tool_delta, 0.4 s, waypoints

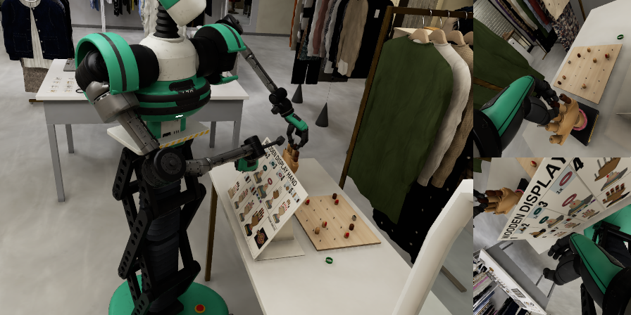R 95 677 1274, -32 12 94, 29 96 -2, 28, tips 15 25 124, 21 69 125, 4 68 125, -12 69 122, -28 71 109. L 320 710 1442, 3 100 -3, -94 4 35, 9, tips 14 -34 124, 24 -58 125, 6 -58 125, -10 -43 56, -22 -42 51. Base. Camera 937, 5 48 88, 100 -10 0

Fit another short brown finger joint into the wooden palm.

R500500500500500500501t500500500i500500500m500500500r500500500l500500500 L499500501500500500502t500502500i500498500m500498500r500500500l500500500 B500500500
